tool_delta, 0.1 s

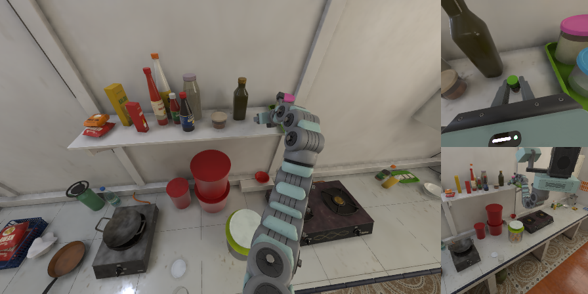R 198 412 654, -19 57 80, 97 0 24, 26. Base. Camera 1253, 0 68 73, 100 0 0

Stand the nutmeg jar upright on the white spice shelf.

R496500503500500500490 B500500500
